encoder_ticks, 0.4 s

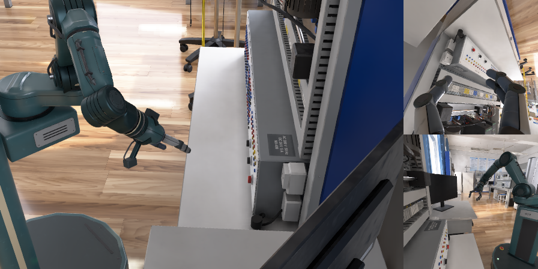R joints 40 67 25 102 46 71 127, 223 -421 336, 69 -6 -72, -13 97 -21, 57, tips 0 -39 122, 10 32 123, -10 32 123. Torso joints 546. Camera -311 -1102 987, 55 60 -58, 74 -67 1
2507,2814,2335,3213,2567,2857,3492,57,0,-39,122,10,32,123,-10,32,123,546

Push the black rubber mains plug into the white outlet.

2448,2815,2579,3233,2875,2741,3294,41,0,-31,122,10,29,123,-10,29,123,546
